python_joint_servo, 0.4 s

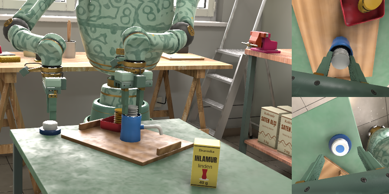R joints 45 32 -49 87 80 -108 -31, 495 -225 67, -1 1 -100, -97 -24 0, 80. L joints 58 -5 -43 54 65 -114 -75, 568 30 108, 0 0 -100, -51 86 0, 38. Torso joints 261. Base. Camera 1987 -14 466, -97 6 -22, 5 100 6
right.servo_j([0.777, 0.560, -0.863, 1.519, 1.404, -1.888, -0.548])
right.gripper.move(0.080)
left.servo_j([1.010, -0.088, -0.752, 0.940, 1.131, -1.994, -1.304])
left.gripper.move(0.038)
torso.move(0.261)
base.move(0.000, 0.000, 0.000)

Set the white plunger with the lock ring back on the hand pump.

right.servo_j([0.776, 0.560, -0.864, 1.520, 1.404, -1.888, -0.546])
left.servo_j([1.006, -0.086, -0.753, 0.943, 1.130, -1.992, -1.304])
left.gripper.move(0.070)
